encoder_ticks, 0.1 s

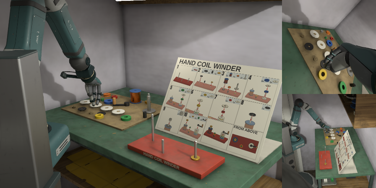R joints 12 12 135 -5 0, 502 -82 71, 1 0 -100, 98 -22 2, 0, tips 16 38 124, 24 52 125, 6 53 125. Torso joints 608. Base. Camera -767 -462 495, 95 13 -29, 13 -99 -4
2190,2188,3581,1992,2048,0,16,38,124,24,52,125,6,53,125,608,0,0,2048

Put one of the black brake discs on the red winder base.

2195,2223,3560,1981,2050,0,15,41,124,24,51,125,6,50,125,608,0,0,2048
